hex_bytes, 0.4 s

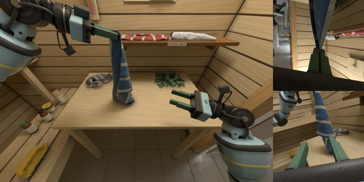R 154 267 262, -92 -7 39, 39 -1 92, 50. L -80 67 369, 88 32 36, -30 -22 93, 2. Base. Head 0 42. Camera 1264, 0 67 74, 100 0 0

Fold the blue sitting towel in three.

6ED73181775A7E38098C675C5888AF7CA80E7ECFFF800800800800800
